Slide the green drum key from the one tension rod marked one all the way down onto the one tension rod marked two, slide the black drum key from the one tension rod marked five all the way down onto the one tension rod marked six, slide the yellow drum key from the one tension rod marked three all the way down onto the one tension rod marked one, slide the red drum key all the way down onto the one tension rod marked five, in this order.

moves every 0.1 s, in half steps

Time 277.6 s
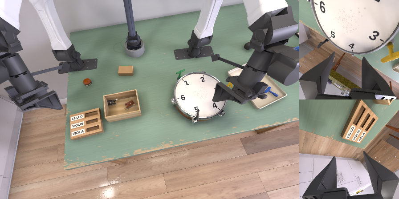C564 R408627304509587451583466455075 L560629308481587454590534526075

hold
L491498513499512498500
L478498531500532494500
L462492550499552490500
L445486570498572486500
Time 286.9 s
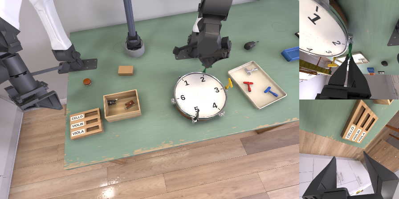C564 R408627304509587451583466455075 L553630347546587480540500592006

L504514499502500506500
L500516500
L500514500
hold
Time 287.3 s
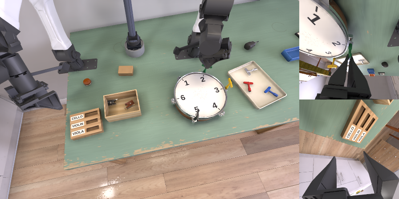C564 R408627304509587451583466455075 L554631347544588481540500592006

hold
L500512500501500502520
hold
hold
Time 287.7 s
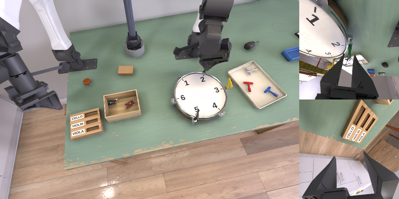C564 R408627304509587451583466455075 L554632347544588481540500592026

hold
L495496505502502501500
L492480515509506502500
L481460505507516504500
L467440480503530510500
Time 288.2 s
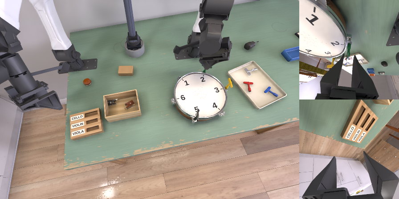C564 R408627304509587451583466455075 L553630348543588481542499591026

L454436449496546514500
L450448427496562516500
L448466413498576513500
L444482397497588511500
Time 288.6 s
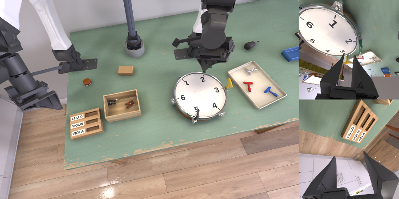C564 R408627304509587451583466455075 L548623341534590472558503581026

L446488382494596508500
L449490371488600503500
L455488363482602501500
L462482359476602496500
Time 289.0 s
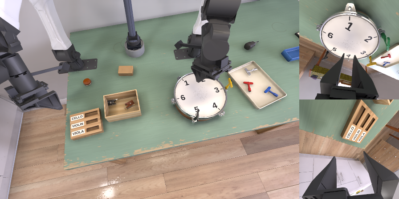C564 R408627304509587451583466455075 L541623324516590460588505547026

L468480357471602494500
L469480355468600488500
L475482360465592487500
L479484369467582485500
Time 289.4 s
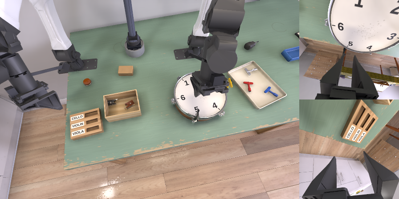C564 R408627304509587451583466455075 L538622307500585448600504506026

L485486388471566487500
L489486412476550490500
L492486436481534493500
L496486457
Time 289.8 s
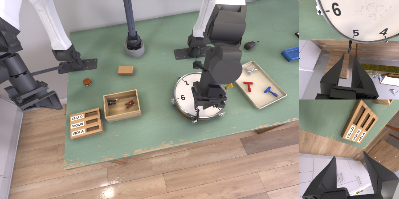C564 R408627304509587451583466455075 L536622297492581442599498484026

hold
hold
hold
L498506480494504502496
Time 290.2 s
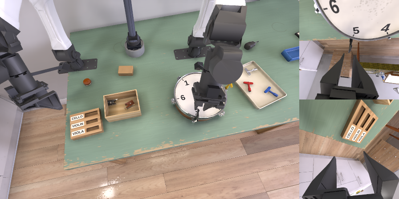C564 R408627304509587451583466455075 L536622296491580441598497480026

L497520476494504502494
L498536470496504501500
L498552470500504500500
L502562477504504499500
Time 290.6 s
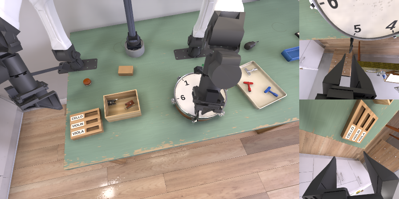C564 R408627304509587451583466455075 L536625293490579440598497479020

L501560483506502498500
L503546489
L504532491502502499500
hold
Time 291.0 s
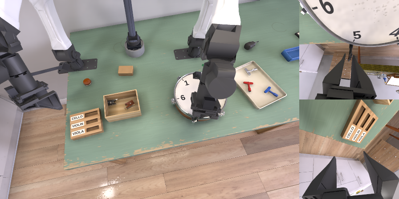C564 R408627304509587451583466455075 L536630292490581442598497479020

hold
hold
L503516497502502499480
hold
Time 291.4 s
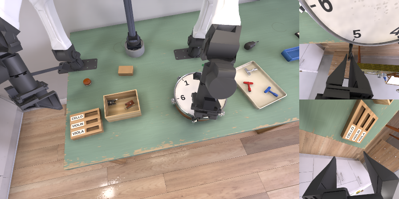C564 R408627304509587451583466455075 L536630291490580441598496478006

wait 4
L504488505502502501500
L503462512501502504500
L504444507499502504500
L502430499495502504500
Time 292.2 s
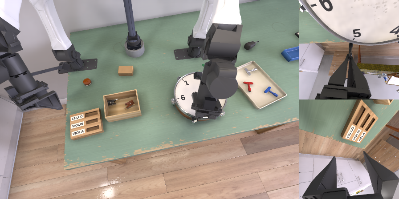C564 R408627304509587451583466455075 L536629291489580441598497478006

L502436499
hold
hold
hold
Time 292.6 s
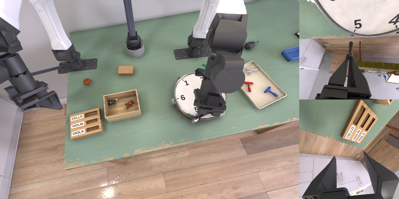C564 R408627304509587451583466455075 L536623291488579440598497478006

L497482526507472502500
L490480544514444504500
L472476564516422504500
L455468575512410505500
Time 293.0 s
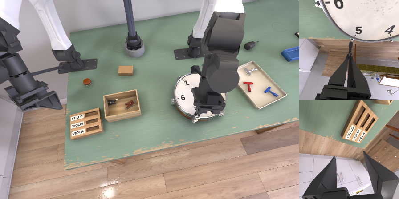C564 R408627304509587451583466455075 L534623295496583444600499492006

L445466576503406503500
L448468573494406502500
L454484571489416497500
L461502567486430494500
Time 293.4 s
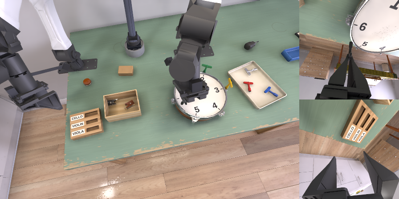C564 R408627304509587451583466455075 L522622305513585449597500526006

L475512559488448493500
L491518548490462493500
L504516534492472494500
L508506521
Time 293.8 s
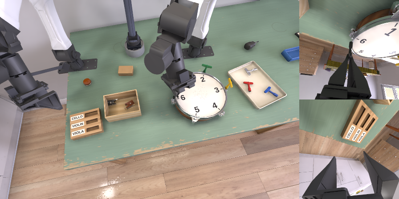C564 R408627304509587451583466455075 L517625313525583450591499542006

L507498509
L503494503491490498500
hold
L504494505
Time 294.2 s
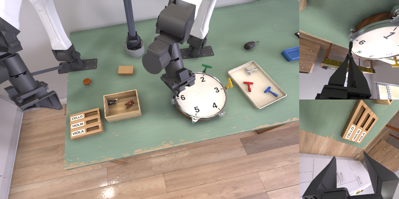C564 R408627304509587451583466455075 L517625313528581449588499547006

hold
hold
L501500502497496505500
L496506501496494509500
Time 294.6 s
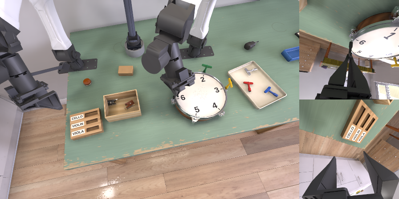C564 R408627304509587451583466455075 L517625313528581449588500548006

L494510500
L492512500
L493508498
L497506497493496506500
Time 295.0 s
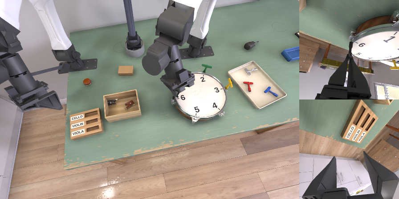C564 R408627304509587451583466455075 L517627313528581449587501550006

L498506499495498504500
L496504501494498502500
L497502503
hold
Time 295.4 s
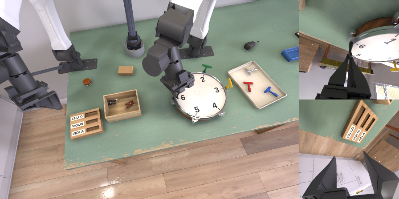C564 R408627304509587451583466455075 L517628313528581449587501550006

hold
hold
L500510500500502500500
L499520498504502501500
L502526499
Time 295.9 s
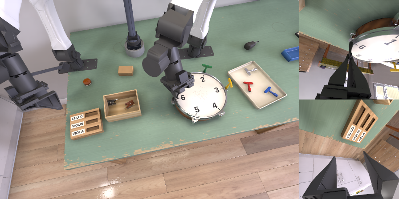C564 R408627304509587451583466455075 L517629313528581449586501550006

L502528501506502500500
hold
hold
hold
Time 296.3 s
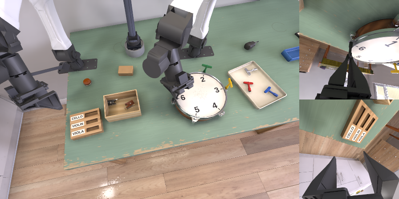C564 R408627304509587451583466455075 L517630313528581449587501550006

hold
L499518502506502500520
hold
hold
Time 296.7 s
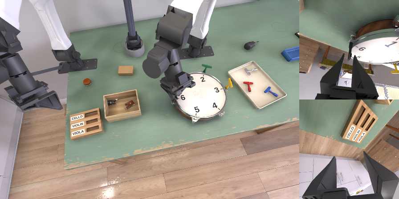C564 R408627304509587451583466455075 L517631313528582450587501550026

hold
L500502508504504499500
L498480521506508498500
L499458525510516499500
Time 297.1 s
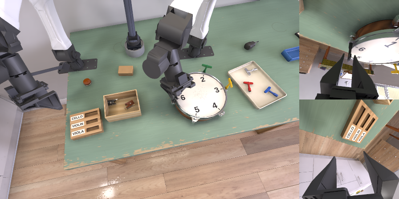C564 R408627304509587451583466455075 L517631314528582450587500549026

L505440524513524501500
L523432516514532504500
L555446511517540508500
L599468513521546507500
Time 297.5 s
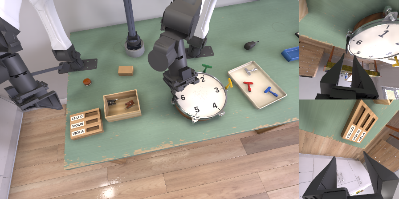C564 R408627304509587451583466455075 L521623315521585451592500539026

L633488516523552506500
L646502529520558505500
L644508540512566505500
L635504543501568504500
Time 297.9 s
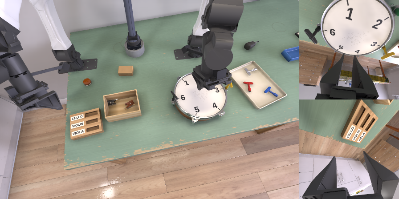C564 R408627304509587451583466455075 L545623318513590457597498525026

L628496541488570501500
L619492539481562497500
L610492537476552494500
L591494536477540492500
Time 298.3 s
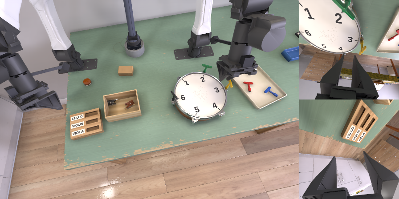C564 R408627304509587451583466455075 L564622325506587452600499510026

L569496530479530491500
L543498519483522492500
hold
hold
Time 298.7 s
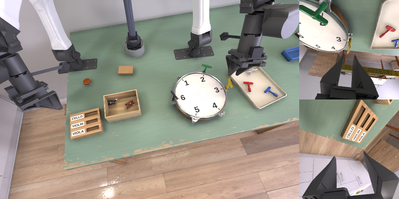C564 R408627304509587451583466455075 L573622330505583445600495501026

hold
L505506482495502497496
L509516474494498493494
L509532466496498495500
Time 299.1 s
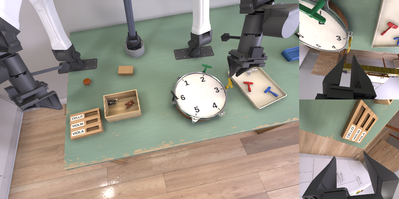C564 R408627304509587451583466455075 L574622329505582443600494499020

L505548465499500496500
L500556469504502499500
L495552476504502499500
L497538482502500499500
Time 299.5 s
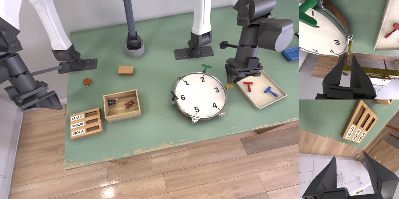C564 R408627304509587451583466455075 L573629326504584445600494497020

L499526488
L499516490500498500500
L500510494
hold
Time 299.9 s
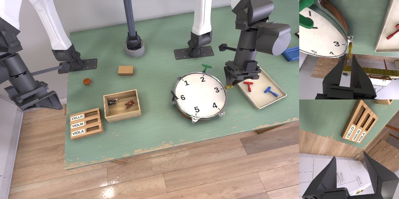C564 R408627304509587451583466455075 L573631325504584445600494497020

L499508496500500500480
hold
hold
hold
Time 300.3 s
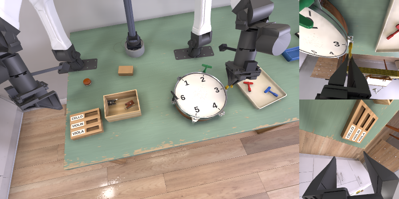C564 R408627304509587451583466455075 L573631325504583445600494497006

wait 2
L497490503502498499500
L496472507
L499456504501498498500
L500442500497498497500
L501448498
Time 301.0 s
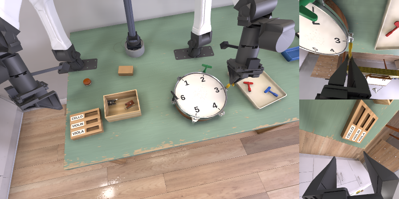C564 R408627304509587451583466455075 L573626324504583445600493498006

hold
hold
hold
L484492517509480504500
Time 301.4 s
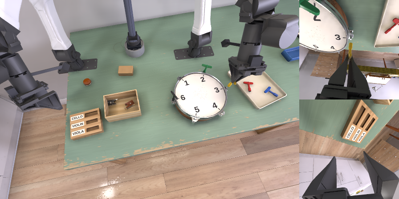C564 R408627304509587451583466455075 L573624324505583445600493498006

L468492526517462510500
L437486528520450513500
L412478527520444513500
L392472529517444508500
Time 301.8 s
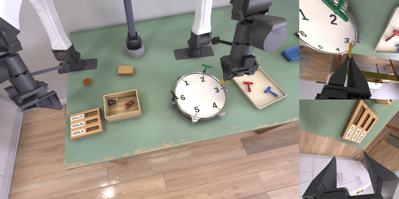C564 R408627304509587451583466455075 L563623326507588452599498512006

L383470533514442504500
L386472537506440500500
L395476540498440499500
L403492546490444494500
